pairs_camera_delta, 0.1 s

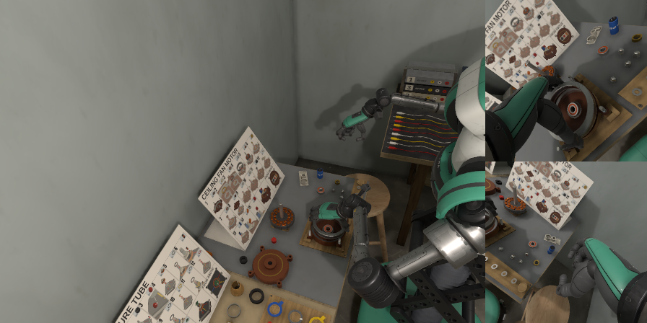R 449 -83 1503, 10 82 57, -96 -6 26, 24, tips 16 20 107, 16 74 107, 6 44 74, -10 40 66, -22 39 59. L 334 231 1383, 14 69 70, 78 36 -51, 96, tips 15 22 118, 21 -115 119, 4 -115 121, -12 -111 119, -28 -106 100. Base. Camera 1235, -13 -71 -70

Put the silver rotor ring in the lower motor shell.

R: position x=+0 y=+0 z=-1 grip=+1 thumb thumb_x=+0 thumb_y=-1 thumb_z=+0 middle middle_x=+0 middle_y=+0 middle_z=+0 ring ring_x=+0 ring_y=+0 ring_z=+0 little little_x=+0 little_y=+0 little_z=+0 | L: position x=-2 y=+3 z=+2 rotation rx=+1.1 ry=+0.2 rz=-0.2 thumb thumb_x=-3 thumb_y=-17 thumb_z=+5 index index_x=-1 index_y=+15 index_z=+5 middle middle_x=+0 middle_y=+9 middle_z=+2 ring ring_x=+1 ring_y=+4 ring_z=+1 | base forward=+0 left=+0 turn_left=+0.0
